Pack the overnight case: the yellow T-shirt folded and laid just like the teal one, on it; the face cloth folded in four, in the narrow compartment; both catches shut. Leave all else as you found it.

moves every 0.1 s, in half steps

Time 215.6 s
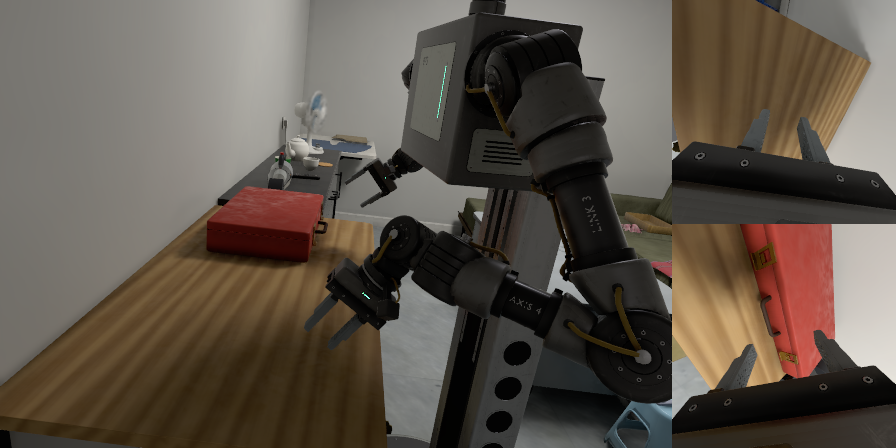C518 R522588605423564505436423503080e627549570 L501601414443582504418443506040e592566364

done
